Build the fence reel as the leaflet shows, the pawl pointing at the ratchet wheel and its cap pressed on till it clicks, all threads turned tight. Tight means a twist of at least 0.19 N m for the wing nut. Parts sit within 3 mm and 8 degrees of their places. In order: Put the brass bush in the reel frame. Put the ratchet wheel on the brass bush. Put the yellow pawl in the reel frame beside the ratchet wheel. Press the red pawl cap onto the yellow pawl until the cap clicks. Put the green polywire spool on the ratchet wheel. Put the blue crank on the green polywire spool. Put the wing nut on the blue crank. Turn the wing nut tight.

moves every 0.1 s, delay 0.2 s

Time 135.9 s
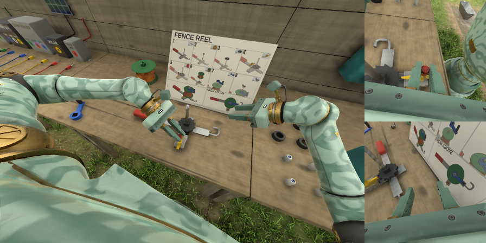C553 R546594331437558552563500577048e595590236 L497597302566560455444500417017e390552313

hold
L500502500
L500504500500499501500
L500505500
L500505500
L500505500
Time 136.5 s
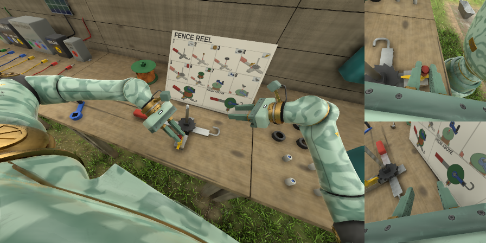C553 R546594331437558552563500577048e595590236 L497597302566560454443500418017e390553313

L500505500
L500506499
L500506499
L500506500
hold
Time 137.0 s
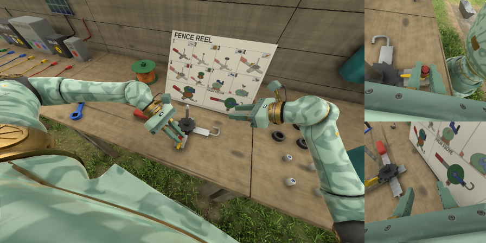C553 R546594331437558552563500577048e595590236 L497600302566560455443500418017e391554314

L500501500500500500500
hold
hold
L500502500
L500504500
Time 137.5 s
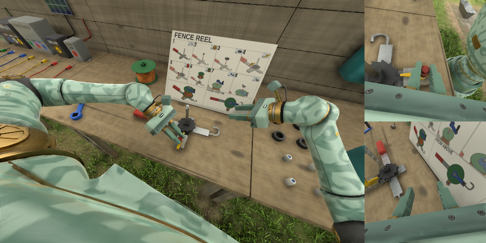C553 R546594331437558552563500577048e595590236 L497602302566560454443500418017e391554314

L500507500
L500509500
L500511500
L500513500
L500512500
hold
